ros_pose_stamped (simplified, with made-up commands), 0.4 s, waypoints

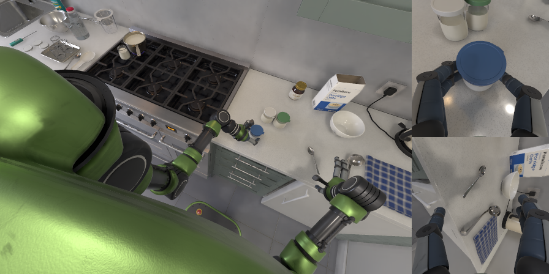R 516 -301 117, 76 0 -65, 65 0 76, 126, tips 0 -75 146, 12 74 147, -12 74 147. L 588 42 36, 63 -47 -62, -60 -80 0, 54, tips 0 35 145, 12 -36 147, -12 -37 147. Camera 88 33 824, 40 24 -89, 52 -86 0
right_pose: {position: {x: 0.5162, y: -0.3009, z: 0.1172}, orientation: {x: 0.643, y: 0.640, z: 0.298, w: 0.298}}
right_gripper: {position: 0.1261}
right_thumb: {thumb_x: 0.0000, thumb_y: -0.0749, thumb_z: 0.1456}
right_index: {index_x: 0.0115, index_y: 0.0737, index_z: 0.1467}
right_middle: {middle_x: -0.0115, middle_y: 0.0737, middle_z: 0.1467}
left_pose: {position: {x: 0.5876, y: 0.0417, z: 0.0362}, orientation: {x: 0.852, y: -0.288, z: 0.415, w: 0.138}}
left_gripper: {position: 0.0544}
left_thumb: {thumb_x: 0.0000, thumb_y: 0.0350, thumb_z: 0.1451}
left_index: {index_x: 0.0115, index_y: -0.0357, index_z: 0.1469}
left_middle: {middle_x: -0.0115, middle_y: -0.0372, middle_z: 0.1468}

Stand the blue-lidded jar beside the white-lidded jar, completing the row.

right_pose: {position: {x: 0.5161, y: -0.3006, z: 0.1172}, orientation: {x: 0.643, y: 0.640, z: 0.298, w: 0.298}}
right_index: {index_x: 0.0115, index_y: 0.0736, index_z: 0.1468}
right_middle: {middle_x: -0.0115, middle_y: 0.0736, middle_z: 0.1468}
left_pose: {position: {x: 0.6014, y: 0.0478, z: 0.0516}, orientation: {x: 0.850, y: -0.292, z: 0.414, w: 0.141}}
left_gripper: {position: 0.0394}
left_thumb: {thumb_x: 0.0000, thumb_y: 0.0160, thumb_z: 0.1411}
left_index: {index_x: 0.0115, index_y: -0.0207, index_z: 0.1439}
left_middle: {middle_x: -0.0115, middle_y: -0.0212, middle_z: 0.1438}
